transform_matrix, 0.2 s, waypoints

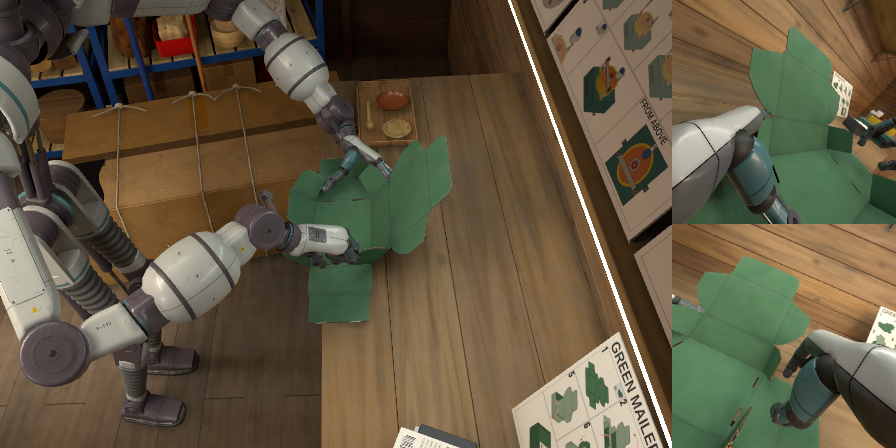R 687 -175 89, 13 22 -97, 99 6 14, 30, tips 22 23 153, 22 93 155, 9 55 93. L 723 99 31, -16 -86 -49, -98 18 0, 119, tips 22 32 141, 30 -147 142, 6 -148 143. Base. Camera 826 -1171 1278, -9 68 -73, 100 8 -5
right matrix: -0.090 0.988 0.128 0.687 0.975 0.061 0.215 -0.175 0.205 0.144 -0.968 0.089; gripper: 0.030; thumb: 0.022 0.023 0.153; index: 0.022 0.093 0.155; middle: 0.009 0.055 0.093
left matrix: -0.086 -0.983 -0.160 0.723 -0.481 0.181 -0.858 0.099 0.872 0.003 -0.489 0.031; gripper: 0.119; thumb: 0.022 0.032 0.141; index: 0.030 -0.147 0.142; middle: 0.006 -0.148 0.143
base: 0.000 0.000 0.000

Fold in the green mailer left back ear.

right matrix: -0.333 0.940 0.073 0.695 0.930 0.315 0.189 -0.175 0.154 0.131 -0.979 0.101; gripper: 0.023; thumb: 0.022 0.028 0.153; index: 0.022 0.088 0.155
left matrix: -0.087 -0.983 -0.159 0.723 -0.482 0.181 -0.857 0.099 0.872 0.003 -0.489 0.030; thumb: 0.022 0.031 0.141
